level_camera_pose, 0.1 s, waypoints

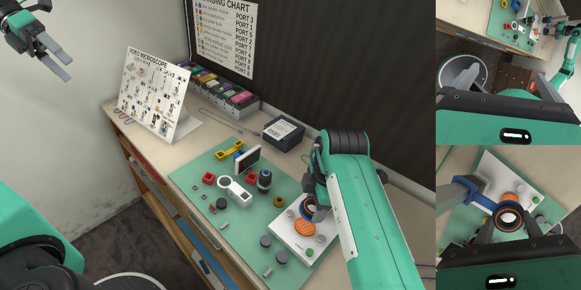R 225 513 321, 3 100 3, -8 3 -100, 55. L -384 245 552, 61 76 -22, 57 -62 -54, 110. Camera 651, -2 68 73, 100 3 0
R556628330503600503492503400055 L404561388561576478557438446110

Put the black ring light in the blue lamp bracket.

R556628330502600503492503400071
